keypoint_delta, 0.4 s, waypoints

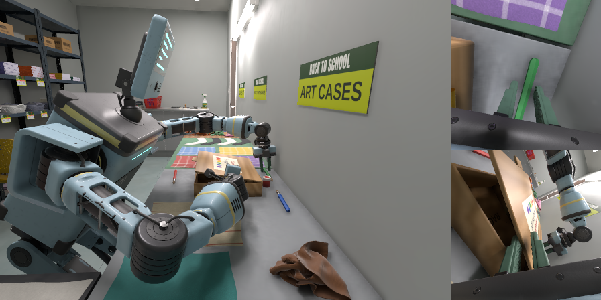R 13 309 862, -10 14 99, 20 -97 15, 17. L 214 377 1153, 13 99 1, 99 -13 7, 27. Base. Camera 398, 0 23 97, 100 -2 0

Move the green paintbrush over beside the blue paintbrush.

R500499500502496501500505500 L498508500502499499502500499 B500500500
